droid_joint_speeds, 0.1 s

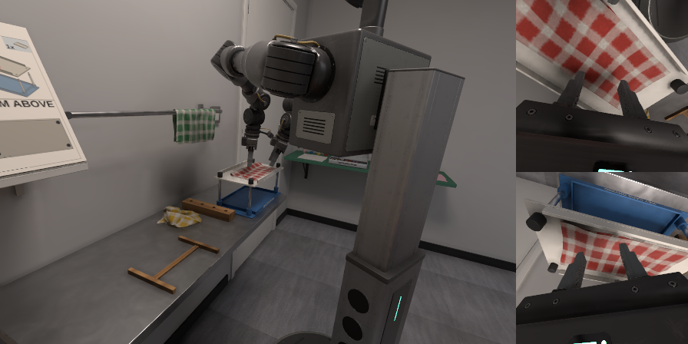R joints 95 20 -115 111 -55 -23 120, 525 -103 205, 32 17 -93, -80 57 -17, 54. L joints 101 -6 -126 80 -55 13 54, 549 9 204, 6 0 -100, -83 56 -5, 54. Torso joints 867. Base. Camera -382 667 487, 76 -58 -28, -59 -81 7

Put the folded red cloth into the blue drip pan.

[-0.07, -0.17, 0.09, -0.04, -0.17, -0.03, 0.76, 0.48, -0.06, -0.12, -0.18, -0.47, 0.14, 0.45, -0.77, 0.48, 0.000, 0.000, 0.000, 0.00]
